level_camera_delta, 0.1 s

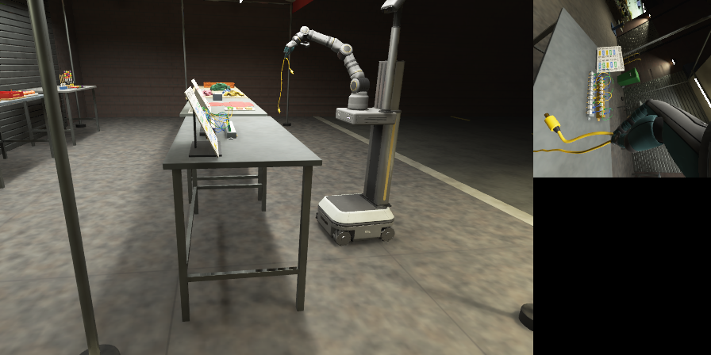R 130 -71 2503, -38 92 13, -60 -14 -79, 0, tips 13 36 104, 15 44 106, 5 38 52. Base. Camera 1203, 1 31 95, 100 -2 0

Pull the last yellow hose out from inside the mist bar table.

R497500501500501500500t502516493i502483492m500500500
